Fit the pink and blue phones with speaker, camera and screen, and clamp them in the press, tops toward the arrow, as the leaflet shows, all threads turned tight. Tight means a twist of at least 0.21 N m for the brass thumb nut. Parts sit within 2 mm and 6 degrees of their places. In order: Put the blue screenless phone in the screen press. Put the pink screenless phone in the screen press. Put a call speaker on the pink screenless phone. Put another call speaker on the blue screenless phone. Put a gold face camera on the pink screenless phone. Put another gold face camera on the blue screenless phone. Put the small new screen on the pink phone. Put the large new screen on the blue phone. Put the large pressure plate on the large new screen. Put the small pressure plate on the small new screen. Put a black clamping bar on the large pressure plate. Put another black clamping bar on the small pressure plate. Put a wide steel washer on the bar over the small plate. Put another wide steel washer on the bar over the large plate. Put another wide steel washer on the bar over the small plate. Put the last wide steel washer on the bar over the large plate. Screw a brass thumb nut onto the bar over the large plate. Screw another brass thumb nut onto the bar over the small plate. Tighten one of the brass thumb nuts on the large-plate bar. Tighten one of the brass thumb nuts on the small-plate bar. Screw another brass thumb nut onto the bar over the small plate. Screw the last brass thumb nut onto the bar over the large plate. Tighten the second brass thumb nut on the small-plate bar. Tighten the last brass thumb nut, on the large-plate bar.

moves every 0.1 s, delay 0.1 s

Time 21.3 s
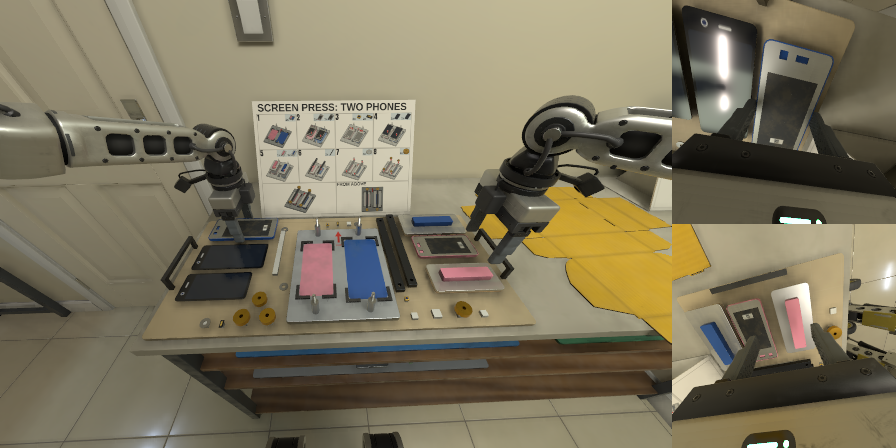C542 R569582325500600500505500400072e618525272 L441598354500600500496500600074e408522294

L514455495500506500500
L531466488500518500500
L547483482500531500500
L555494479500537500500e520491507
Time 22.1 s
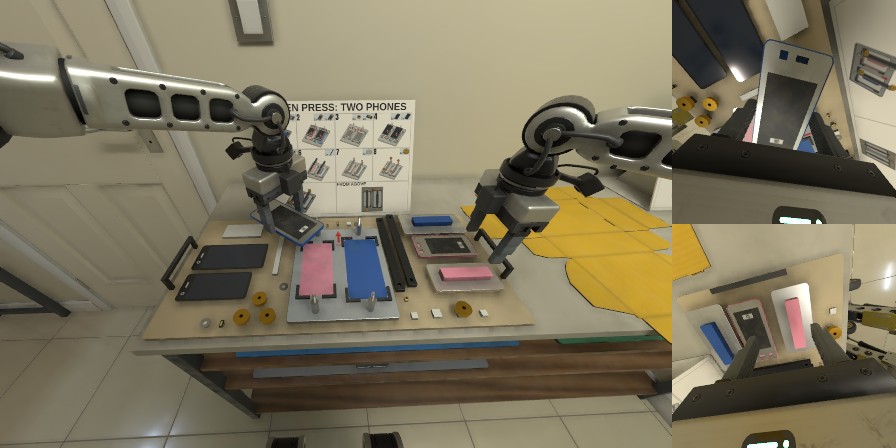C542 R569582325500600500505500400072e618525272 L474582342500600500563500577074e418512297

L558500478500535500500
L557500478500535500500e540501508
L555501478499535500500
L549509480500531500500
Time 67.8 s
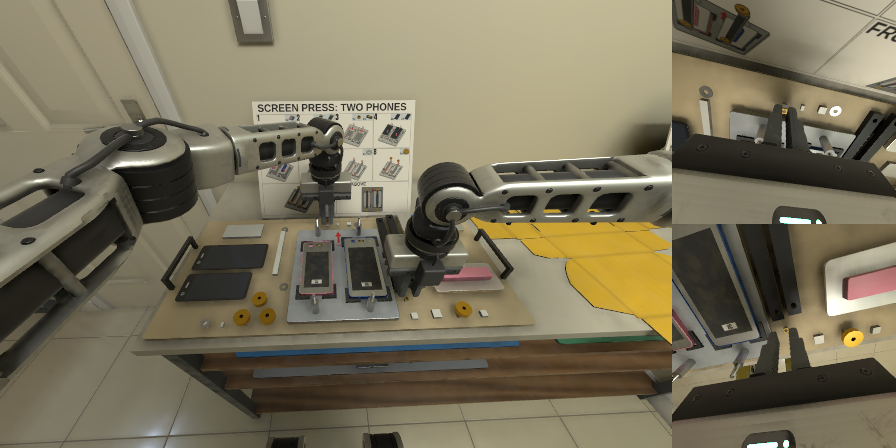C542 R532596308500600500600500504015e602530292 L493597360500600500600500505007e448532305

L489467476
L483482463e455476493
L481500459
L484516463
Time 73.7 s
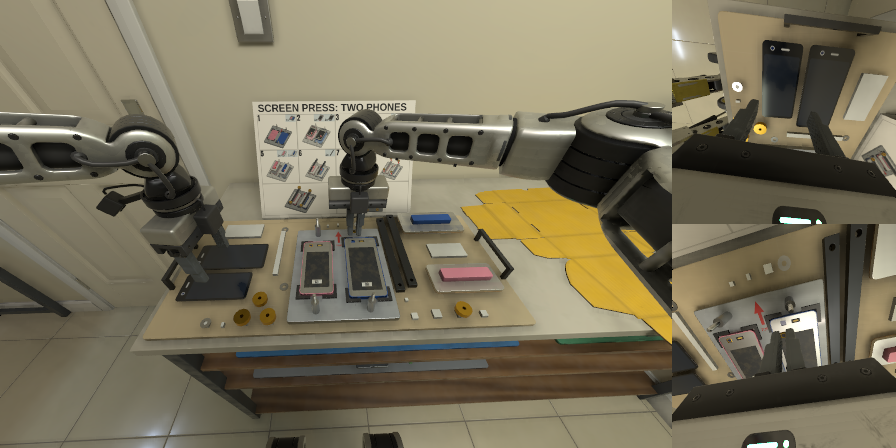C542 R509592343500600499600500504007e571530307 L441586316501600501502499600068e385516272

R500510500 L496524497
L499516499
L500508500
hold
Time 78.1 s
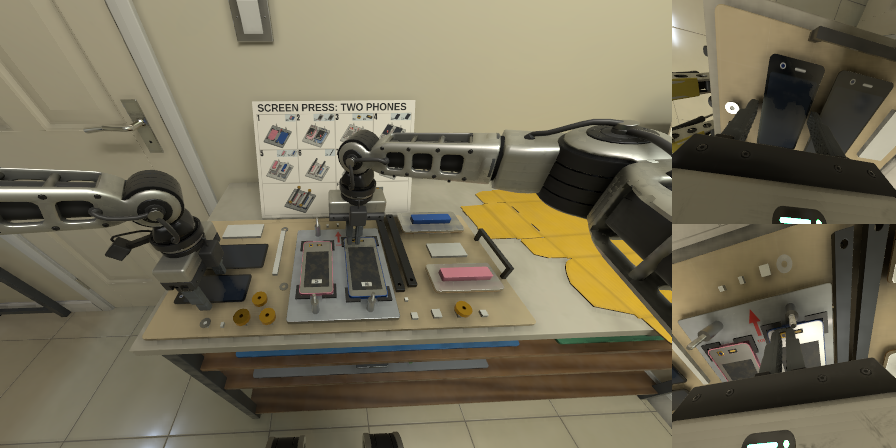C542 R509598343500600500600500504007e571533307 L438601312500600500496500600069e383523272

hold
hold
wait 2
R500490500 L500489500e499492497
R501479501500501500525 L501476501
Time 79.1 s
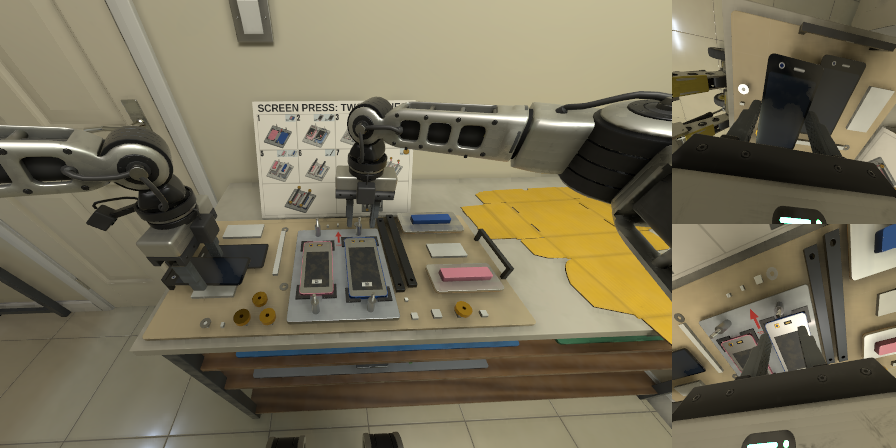C542 R514585345500600500600500491038e574527306 L442585314500600501504499600062e384517271

R554497521500548500500 L544495511499543500500e532490532
R556499521500549500500 L548498513500544500500
R556500521500549500500 L549500512500544500500
R554501521500548500500 L549501512500544500500
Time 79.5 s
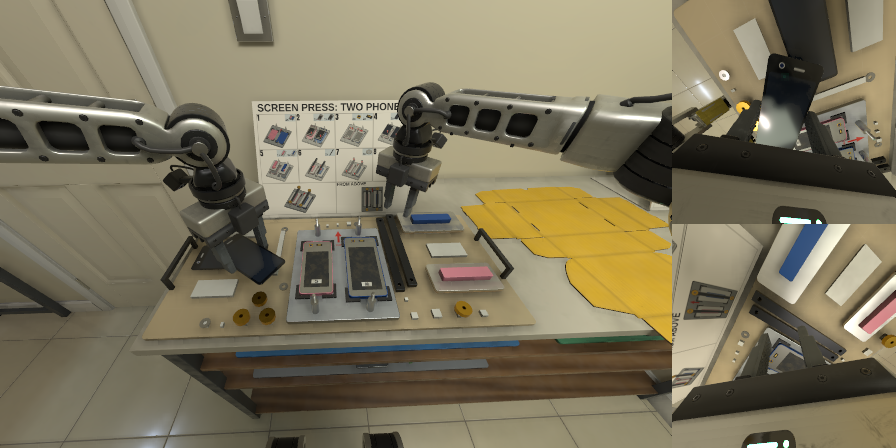C542 R537583354500600500570500428038e585525302 L461583318500600500561500579062e396513284

R550503519500545500500 L549501513501544500500
R543505516500541500500e509500495 L547502512501543499500e540504523
R531512512500529499500 L540508510500539499500e535507518
R520517508500516499500 L531515508500532499500
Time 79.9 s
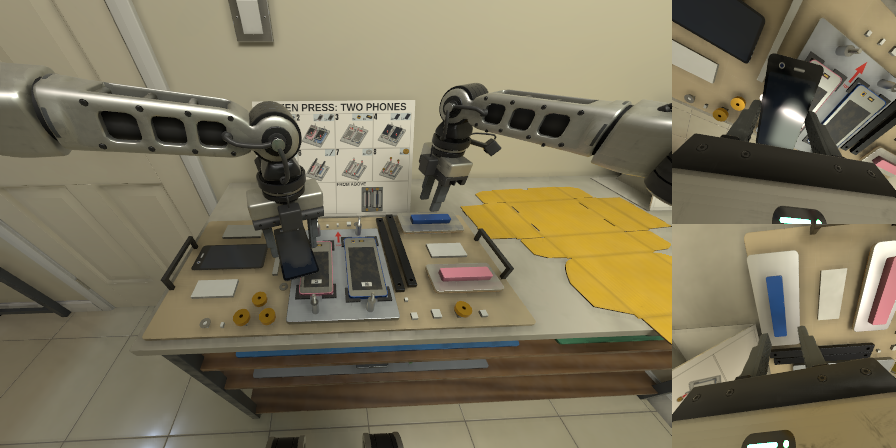C542 R557585362500600500513500401038e591526299 L481584324500600500596500527062e414515296

R510518504 L519524506500518500500
R504514501 L510528503501506500500
R500507500501500500500 L503524501
L501517500
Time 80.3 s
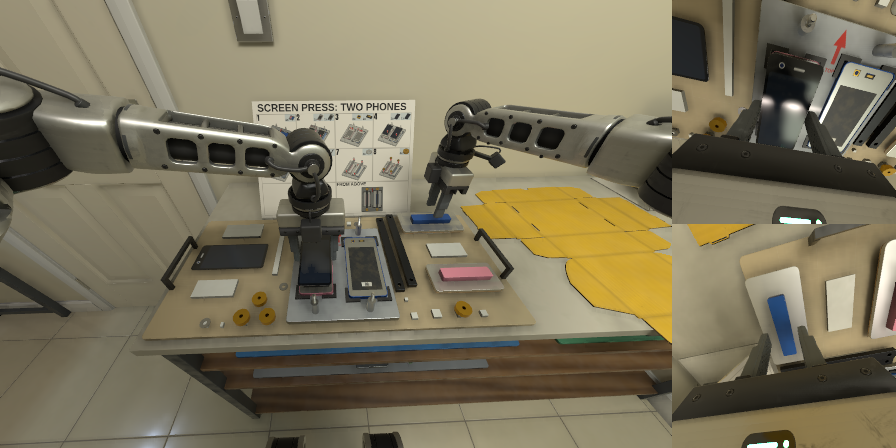C542 R560591363500600500505500400038e592529299 L488594326500600500600500504062e423520301

L500508500
hold
R500500500 L499500500
hold
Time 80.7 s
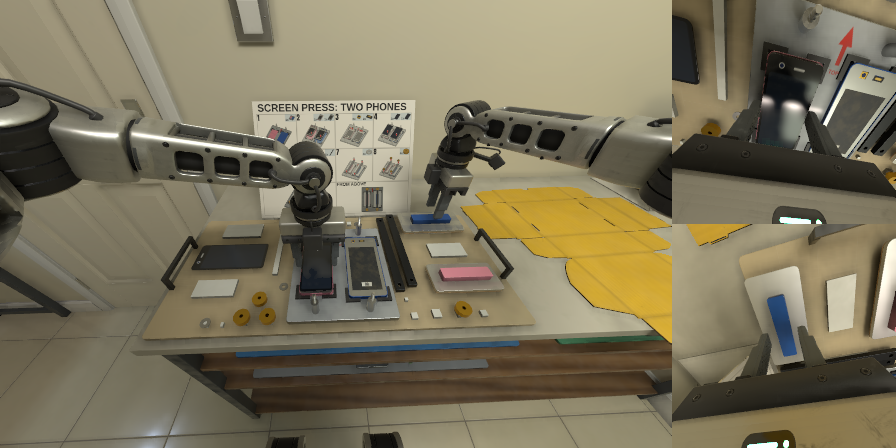C542 R560591363500600500504500400038e592529299 L489597326500600500600500504062e423523301

hold
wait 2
L500502500
L500504500500500500506
hold
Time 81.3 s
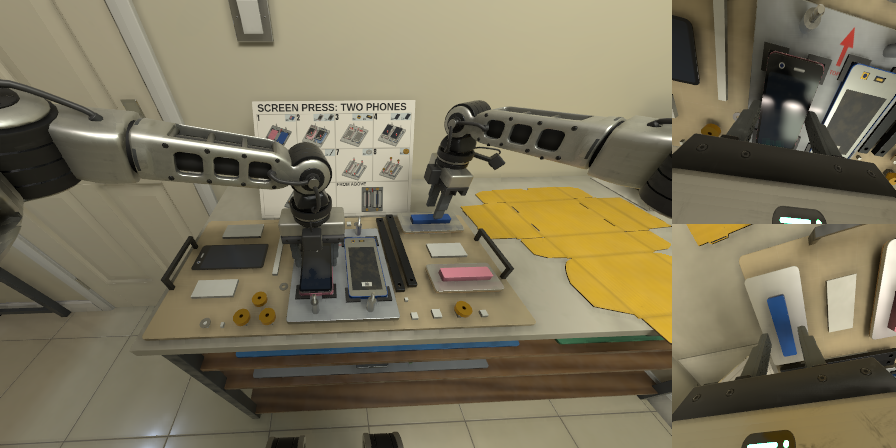C542 R560591363500600500504500400038e592529299 L488597326500600500600500504062e423523301

hold
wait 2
L500499500
L500498500
L500498500
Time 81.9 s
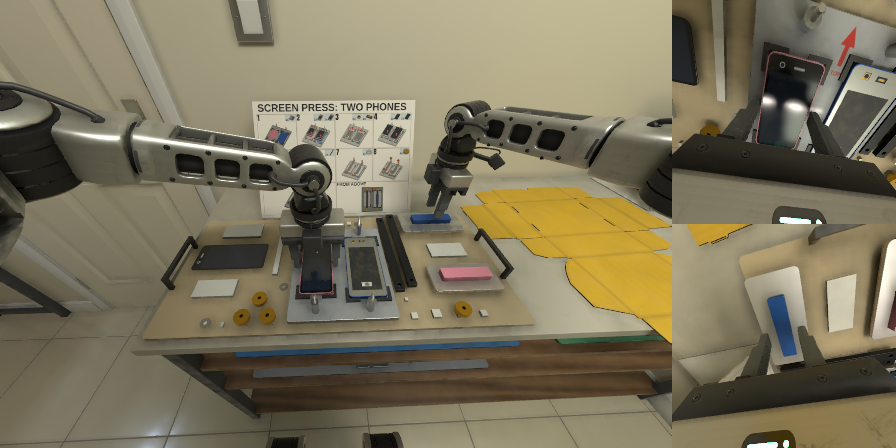C542 R560591363500600500504500400038e592529299 L488598326500600500600500504068e423523301

L500499500500500500460
L500502500
L499504501
hold
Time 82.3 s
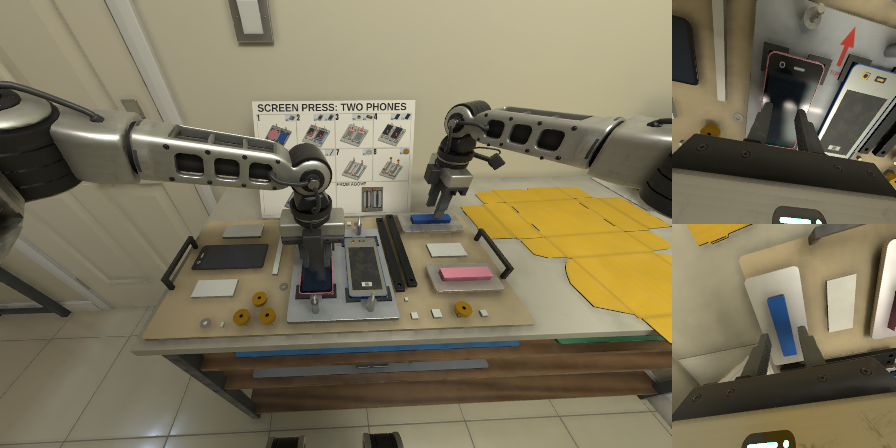C542 R560591363500600500504500400038e592529299 L488598326500600500600500504028e423523301

L499501501
L500501500
L501501499
L502501498
L502501498
hold
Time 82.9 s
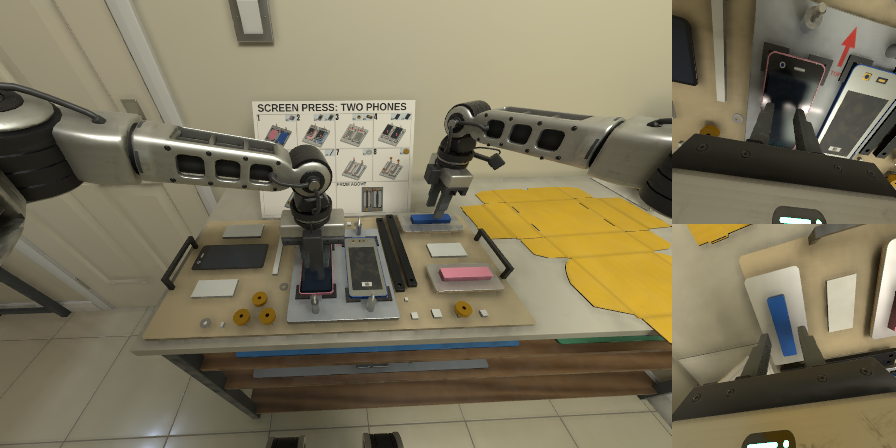C542 R560591363500600500504500400038e592529299 L489598326500600500600500505028e423523301

L501501499
L500501500
L499501501
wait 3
R498491500 L500490500
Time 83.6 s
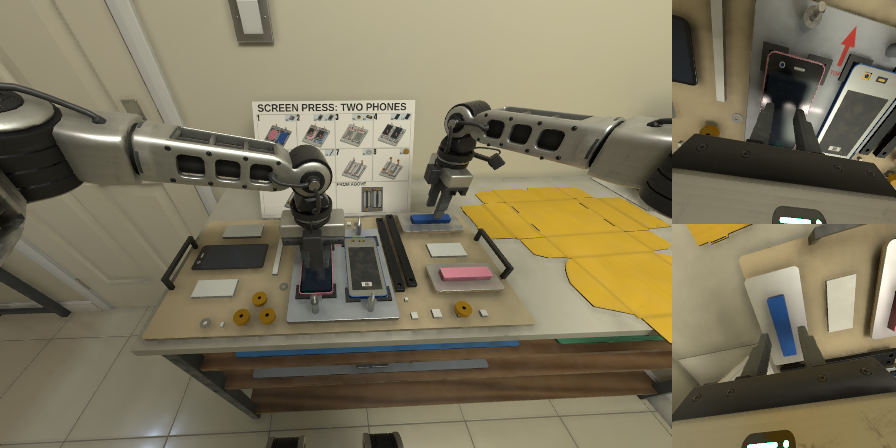C542 R560591363500600500504500400038e592529299 L488598326500600500600500504028e423524301

R494482498500500500482 L498479500500499500540
R482479493 L491467501500494500540
R470483489 L482464503500486500540e484479490
R458490485 L467473507500470500518e474482486
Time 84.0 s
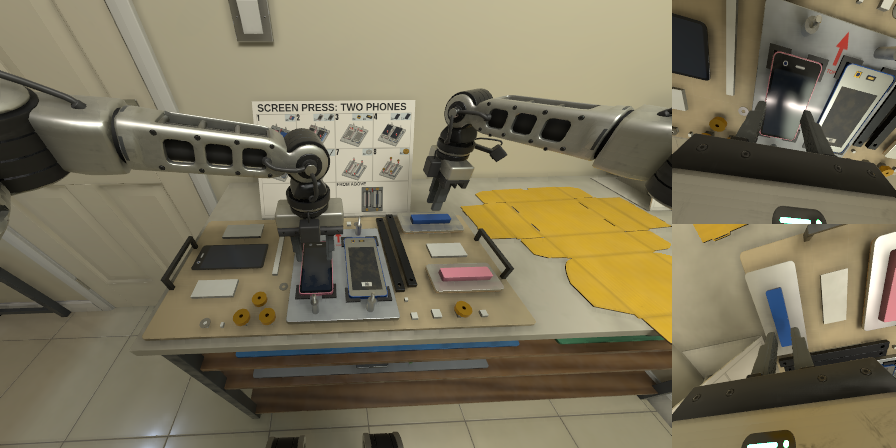C542 R557585362500600501504501400020e592527299 L487590326500600500600500508064e421520300

R450496482 L453488508499455500500e465489482
R446500481 L444497509499447500500
R446500481 L442499510500445500500
R447500480 L442500510500446500500
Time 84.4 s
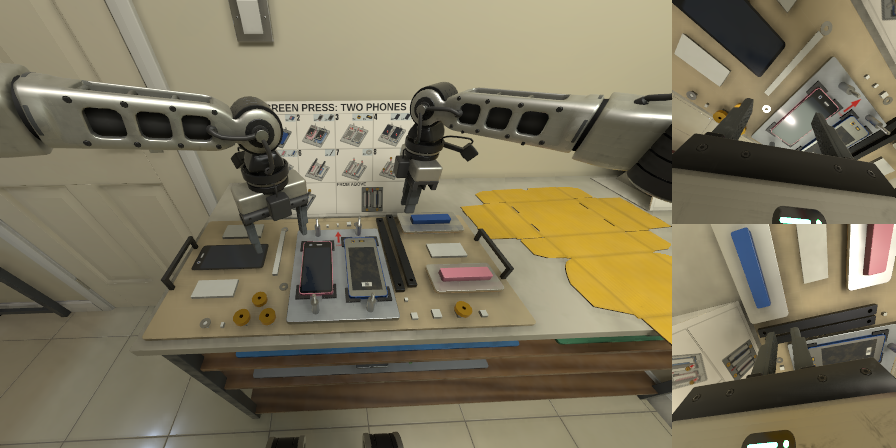C542 R537583355500600500504500400020e586525301 L469583329500600500579500562082e408514293

R449501481 L444502510500447500500
R455506483 L452508508500453500500e478502482
R463512486e477502507 L464516506500463501500
R476519491e484506505 L479523504500479501500
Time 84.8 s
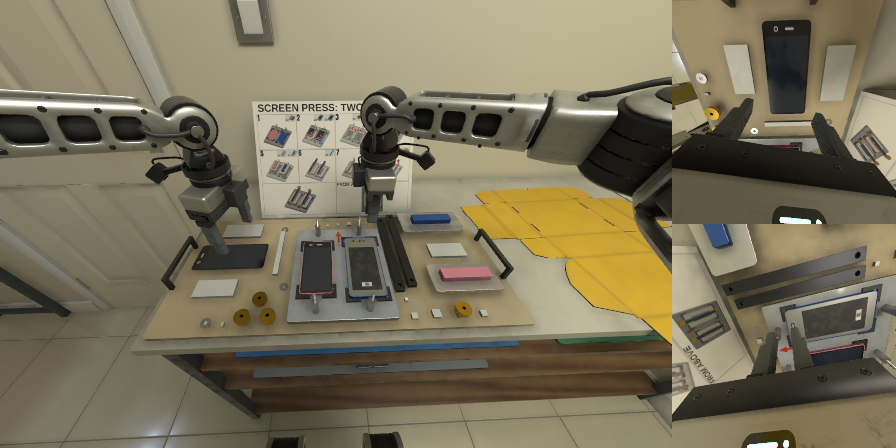C542 R516584347500600500504500400020e575524306 L446584333501600500514500599082e395515283

R487523496e491508503 L489527502
R495521499 L496523501
R498514499 L499516500
R500507500 L500508500
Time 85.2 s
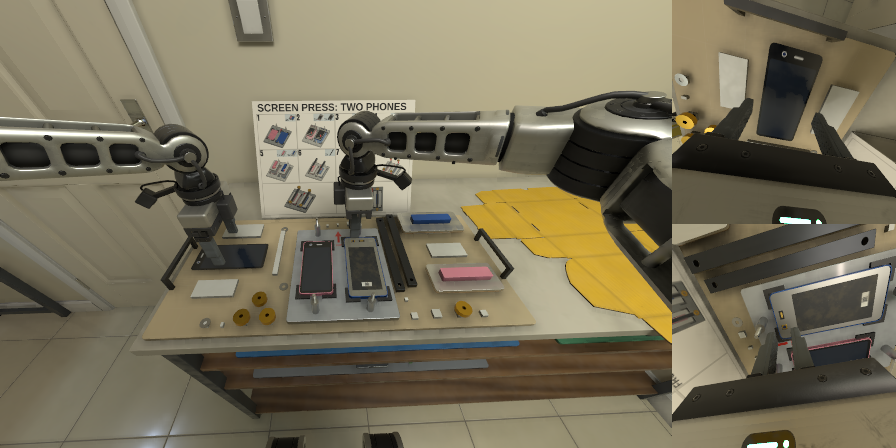C542 R509592344500600500504500400020e570527307 L439594334500600500495500600082e393519282

hold
hold
hold
hold
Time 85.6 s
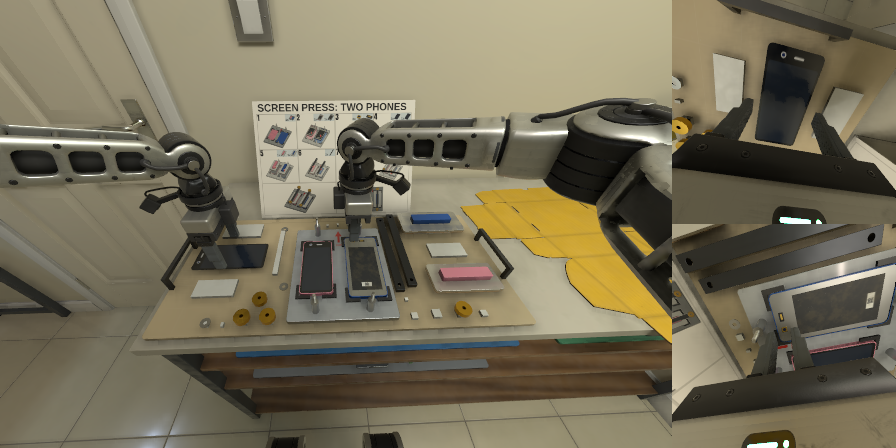C542 R509594344500600500504500400020e570528307 L439596334500600500495500600082e393520283

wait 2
L500506500
L500512499
L500513499
L501510500
hold
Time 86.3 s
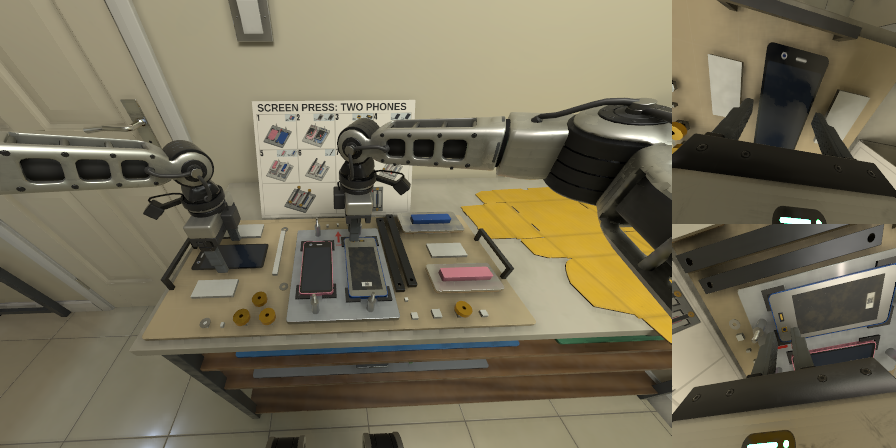C542 R509594344500600500504500400020e570528307 L439600333500600500495500600082e393522283

L500502500
hold
hold
L500500500500500500486
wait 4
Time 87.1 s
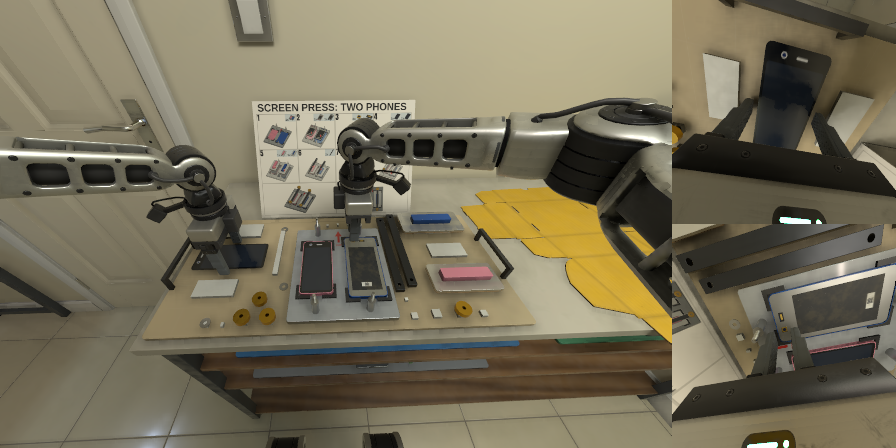C542 R509594344500600500504500400020e570528307 L439601334500600500495500600082e393522284

hold
hold
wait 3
R500491500 L500489500
R501482500 L501477500
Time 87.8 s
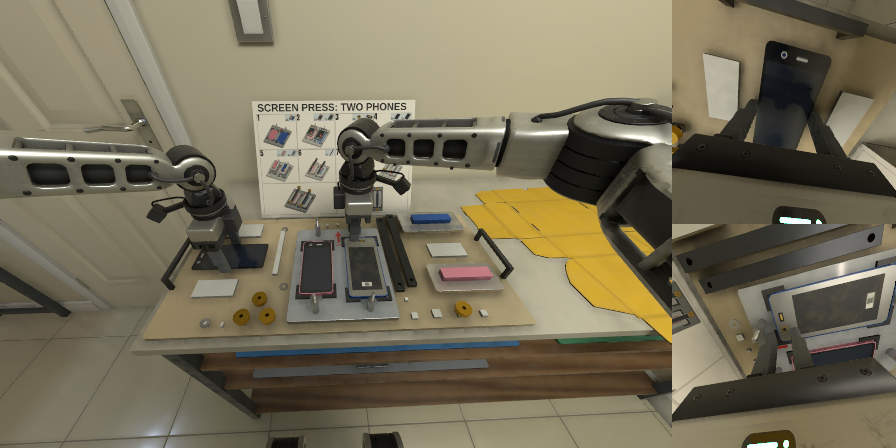C542 R509594344500600500504500400020e570528307 L439601334500600500495500600071e393522284

R504477501 L505463499500501500500
R508478503500500500518 L512458498500504500500
R518481507 L530466498500517500500e514483507
R528486511 L546482496500531500500e525487517
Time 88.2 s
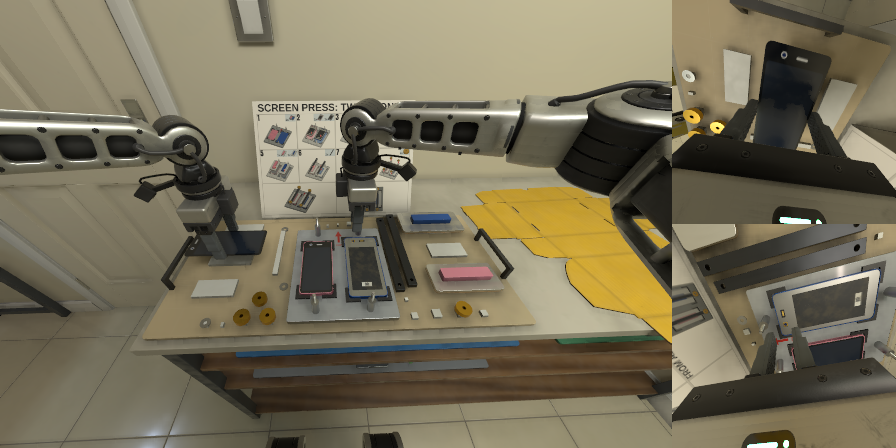C542 R510586344500600500504500400038e571524306 L442588333500600500498500600071e393517282

R541493515 L556493495500537500500
R551497519 L559498494500537500500
R556499520 L560500494500536500500
R557500520 L560500494500536500500
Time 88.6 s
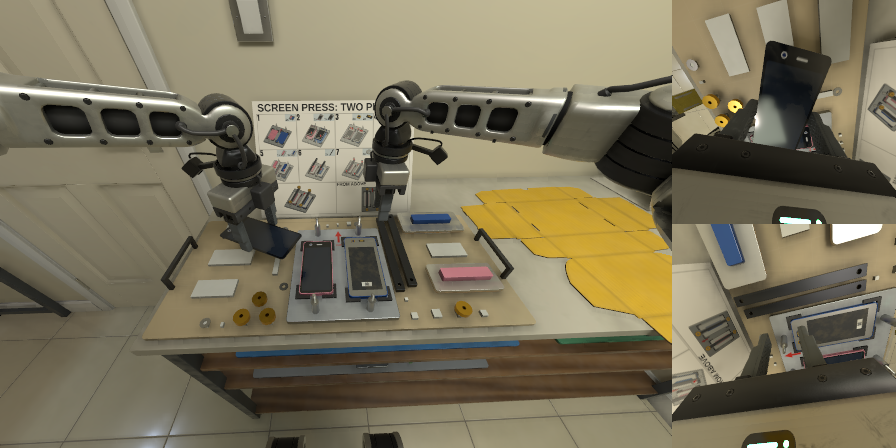C542 R526581351500600500504500400038e581523303 L464583331500600500546500589071e406514291

R554501520 L559500494500536500500
R549501518 L559500494500536500500e548503517
R541504515 L560500494500536499500e549502513
R533509512 L558502493500536499500
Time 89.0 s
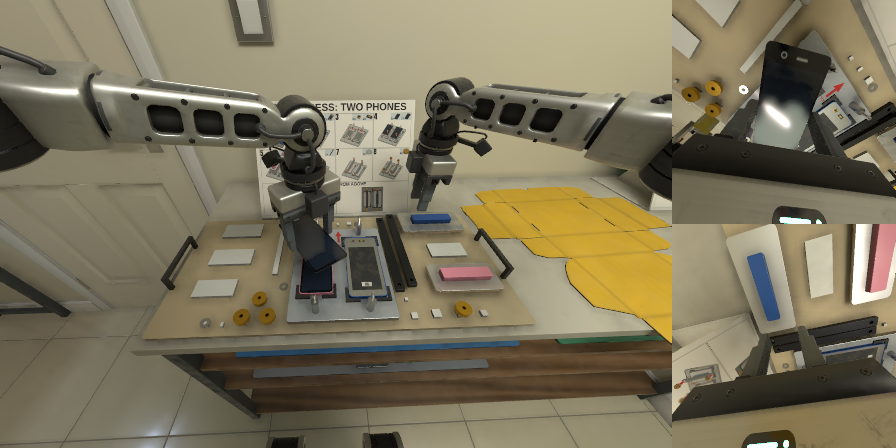C542 R549582359500600500504500400038e590525299 L489583329499600500585501553071e425515300

R522515508 L550509494500532499500
R513519505 L539518496500526500500
R506518503 L523525498500515500500
R503514501 L510527500
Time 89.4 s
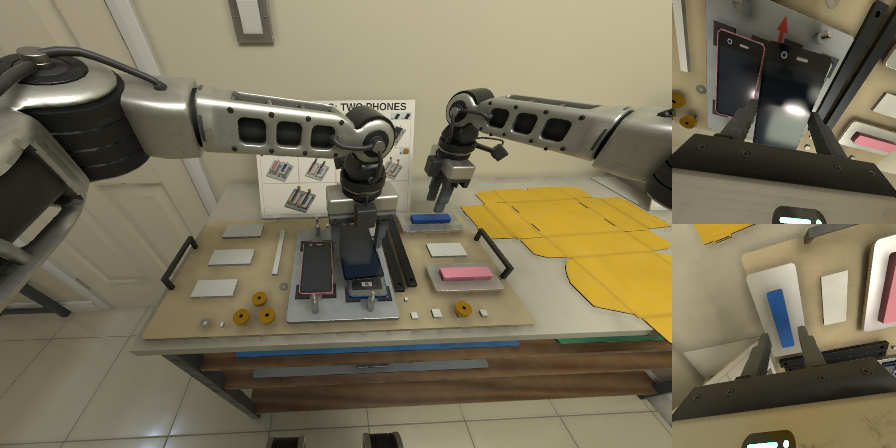C542 R560587363500600500504500400038e592528299 L511587327500600500600500509071e444519303

R500507500 L502523500
L500516500
L500508500
R500500500
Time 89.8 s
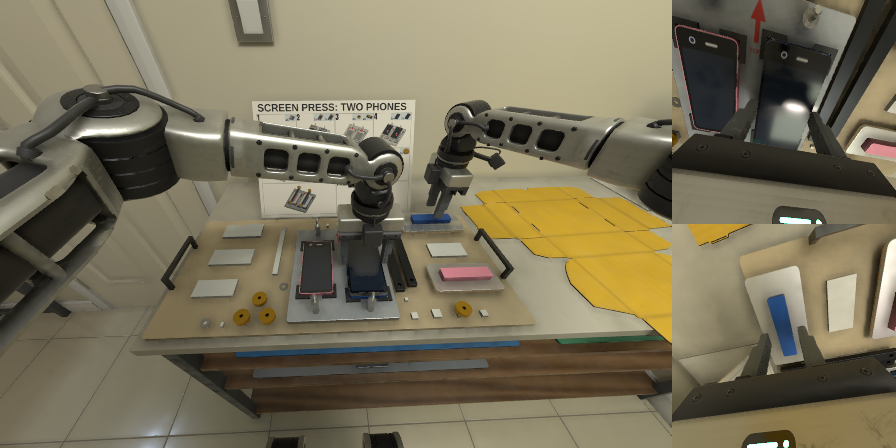C542 R560591363500600500504500400038e592530299 L513596326500600499600500504071e447525304

hold
hold
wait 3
L500502500
L499504500500500500506
